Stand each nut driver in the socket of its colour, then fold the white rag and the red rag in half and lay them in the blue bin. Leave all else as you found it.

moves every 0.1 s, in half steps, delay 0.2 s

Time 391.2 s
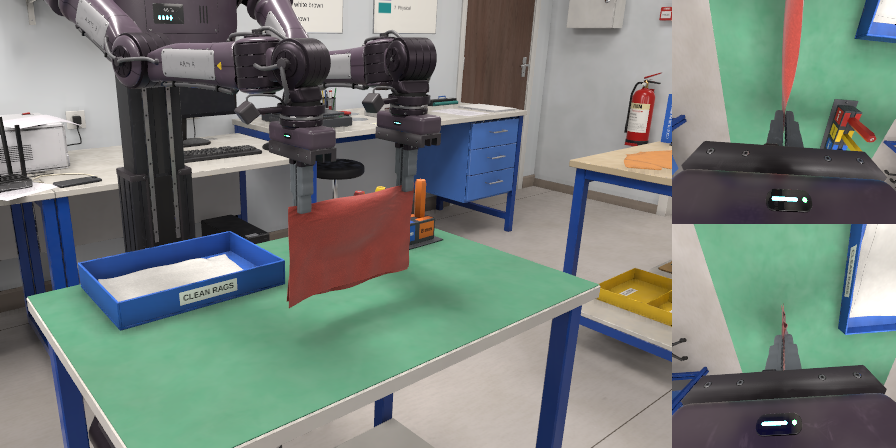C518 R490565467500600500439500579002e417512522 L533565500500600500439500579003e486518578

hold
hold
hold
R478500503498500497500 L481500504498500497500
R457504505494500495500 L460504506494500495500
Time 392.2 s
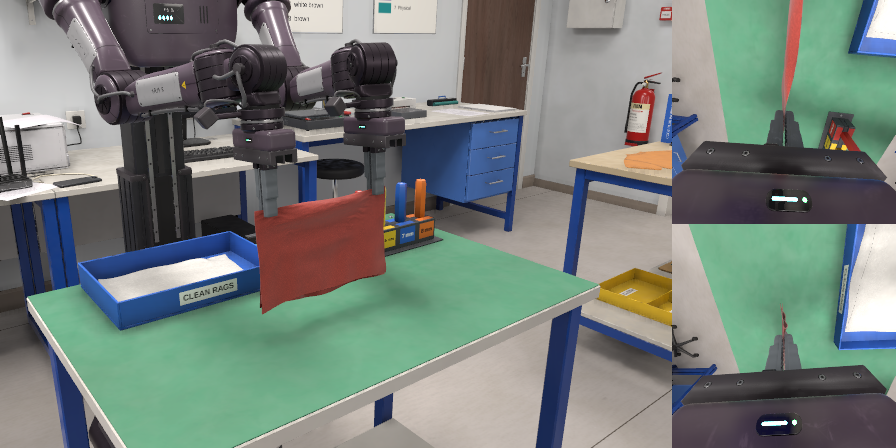C518 R472568468508599491439512578002e400533531 L514568502508599490439513578003e475533589

R399516509485500489500 L400518510485500489500
R399516509485500489500 L399518509485500489500
R399518509485500489500 L402516509485500489500
R399518509485500489500 L403516511485500489500
R401518512485500489500 L404518512485500489500
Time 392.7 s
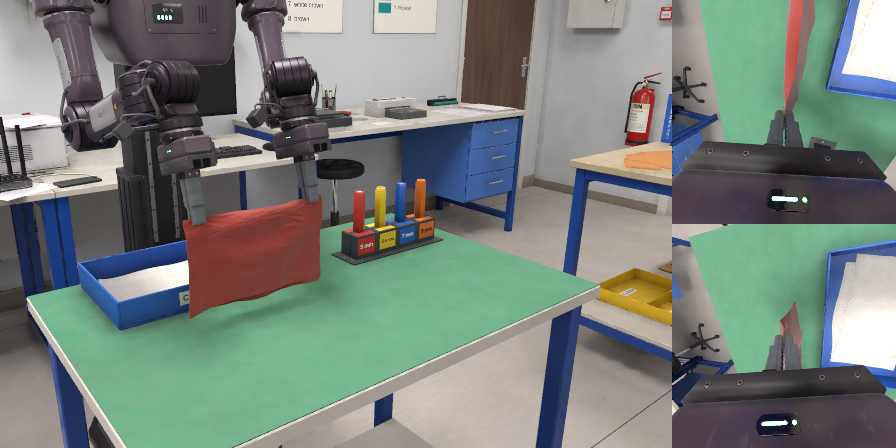C518 R444573471519595476442531575002e377546550 L487573504519595476442531575003e470542605

R414524520487500492500 L414526520489500491500
R430532529491500494500 L428532530491500494500
R443540537 L444540538
R454544546 L457546547
R459548550e452486554 L460548552500500500500
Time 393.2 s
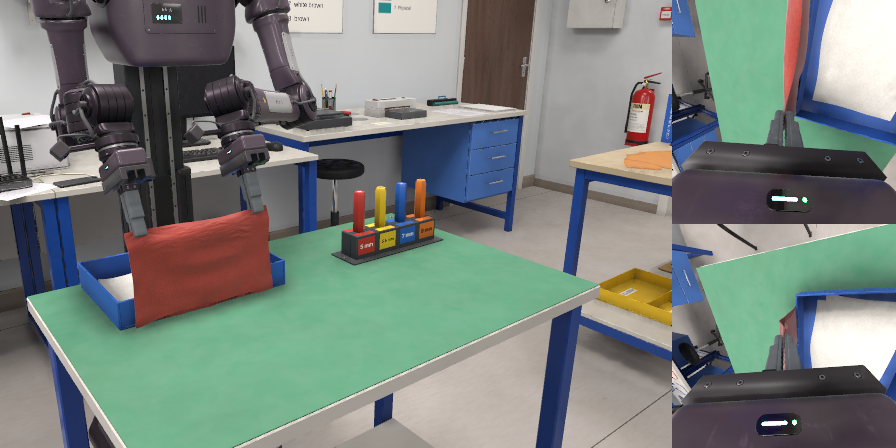C518 R422581477526591467444542571002e363547572 L464581510526590466444543571003e478543614

R460548552 L460548552
R460546552 L463548549
R462546548501500502500 L465546548501500502500
R467544544502500503500 L466542543504500502500
R471542539505500504500 L471540539505500504500
